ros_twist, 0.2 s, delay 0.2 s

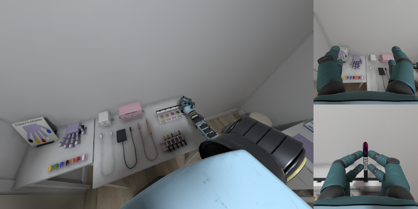R 482 -525 917, 97 -24 0, -24 -97 1, 8, tips 19 -13 131, 19 12 131, -19 12 131, -19 -13 131. L 437 317 1331, 88 -31 -37, -27 -95 14, 112, tips 19 66 131, 19 -66 131, -19 -66 131, -19 66 131. Base. Head -33 50. Camera 117 -42 1535, 54 -35 -76, -54 -84 0

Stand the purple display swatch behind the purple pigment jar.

right_twist: {linear: {x: 0.000, y: 0.002, z: -0.067}, angular: {x: 0.00, y: 0.00, z: 0.00}}
right_gripper: {position: 0.006}
right_thumb: {thumb_x: 0.000, thumb_y: 0.000, thumb_z: 0.000}
right_index: {index_x: 0.000, index_y: 0.000, index_z: 0.000}
right_middle: {middle_x: 0.000, middle_y: 0.000, middle_z: 0.000}
right_ring: {ring_x: 0.000, ring_y: 0.000, ring_z: 0.000}
left_twist: {linear: {x: 0.000, y: 0.000, z: 0.000}, angular: {x: 0.00, y: 0.00, z: 0.00}}
left_gripper: {position: 0.112}
left_thumb: {thumb_x: 0.000, thumb_y: 0.000, thumb_z: 0.000}
left_index: {index_x: 0.000, index_y: 0.000, index_z: 0.000}
left_middle: {middle_x: 0.000, middle_y: 0.000, middle_z: 0.000}
left_ring: {ring_x: 0.000, ring_y: 0.000, ring_z: 0.000}
cmd_vel: {linear: {x: 0.000, y: 0.000}, angular: {z: 0.00}}
head: {pan: 0.00, tilt: 0.00}
